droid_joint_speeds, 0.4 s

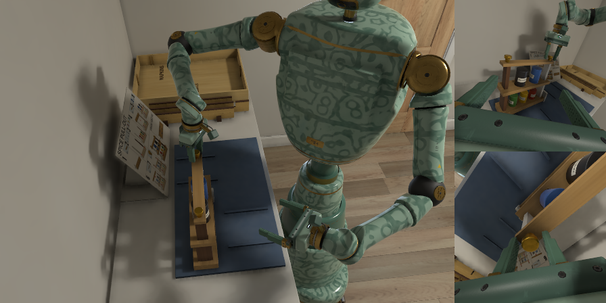R joints 54 71 -69 120 102 -101 162, 349 -336 311, 1 -2 -100, 99 14 1, 42. L joints 32 24 -42 76 -78 71 -110, 455 20 330, 0 -99 -11, -100 0 -1, 110. Torso joints 531. Base. Camera 1071 305 1250, -58 -41 -70, -55 84 -3

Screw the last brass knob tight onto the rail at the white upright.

[-0.09, 0.00, 0.10, 0.02, -0.04, 0.00, -2.09, 0.61, 0.00, 0.00, 0.00, 0.00, 0.00, 0.00, 0.00, 0.00, 0.000, 0.000, 0.000, 0.000]
